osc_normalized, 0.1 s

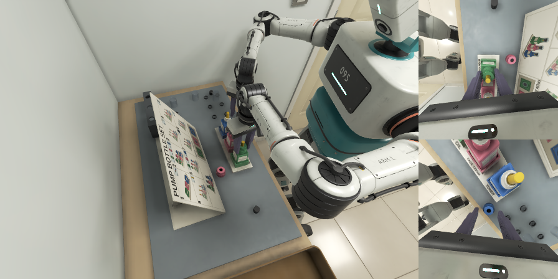R 387 -170 65, 0 0 -100, 86 -50 0, 58. L 411 47 121, 0 0 -100, 91 41 0, 37. Base. Camera 541 467 754, -1 -59 -81, -100 3 -1

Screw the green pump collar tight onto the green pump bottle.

[0.000, 0.000, 0.000, 0.000, 0.000, 0.000, 0.10, 0.000, 0.000, 0.000, 0.000, 0.000, 0.000, 0.19, 0.000, 0.000, 0.000]
